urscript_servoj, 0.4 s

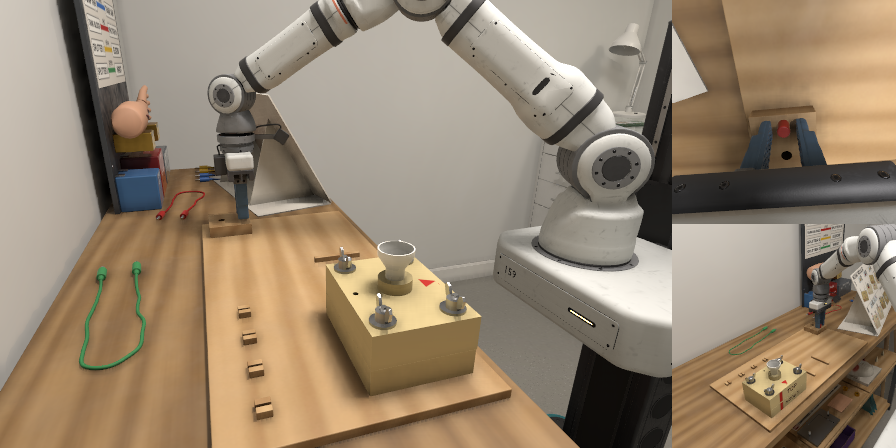R joints 30 44 79 0 58 -29, 610 -317 51, 0 1 -100, 3 100 1, 26. Torso joints 467. Camera 692 520 328, -30 -89 -35, -95 32 0
servoj([0.5237, 0.7619, 1.3753, 0.0051, 1.0092, -0.4980])
rq_move(195)
set_torso([0.467])

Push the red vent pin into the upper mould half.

servoj([0.5235, 0.7627, 1.3740, 0.0050, 1.0101, -0.4978])
rq_move(239)
